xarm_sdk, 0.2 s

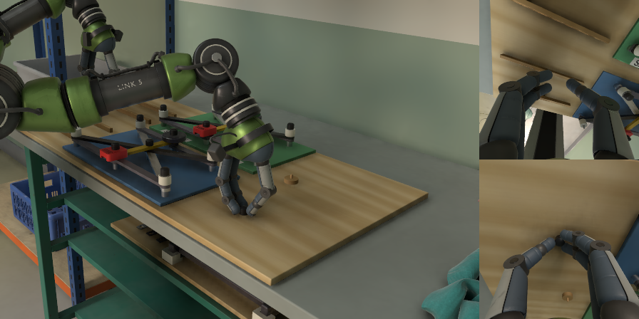R 409 -467 29, 0 0 -100, -19 98 0, 7, tips 0 -15 146, 12 10 147, -12 10 147. L 476 111 106, -1 0 -100, 26 -97 0, 21, tips 0 20 145, 12 -19 146, -12 -18 146. Base. Camera -161 -1029 429, 65 66 -37, 72 -69 4
right.set_servo_cartesian([408.6, -466.8, 29.1, -179.9, -0.3, -169.2])
right.set_gripper_position(50)
right.move_thumb(0.0, -14.6, 145.6)
right.move_index(11.5, 10.0, 147.0)
right.move_middle(-11.5, 9.9, 146.9)
left.set_servo_cartesian([475.8, 111.0, 106.2, -179.8, 0.3, 15.0])
left.set_gripper_position(142)
left.move_thumb(0.0, 19.7, 145.0)
left.move_index(11.5, -18.6, 146.4)
left.move_middle(-11.5, -18.3, 146.4)
base.move(0.0, 0.0, 0.0)

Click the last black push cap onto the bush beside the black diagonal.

right.set_servo_cartesian([408.6, -467.4, 27.9, -179.9, -0.3, -169.2])
right.set_gripper_position(0)
right.move_thumb(0.0, 1.0, 138.8)
right.move_index(11.5, 0.5, 142.0)
right.move_middle(-11.5, 0.4, 141.9)
left.set_servo_cartesian([475.8, 110.6, 106.2, -179.8, 0.3, 15.0])
left.move_thumb(0.0, 19.3, 145.0)
left.move_index(11.5, -18.4, 146.4)
left.move_middle(-11.5, -18.4, 146.3)
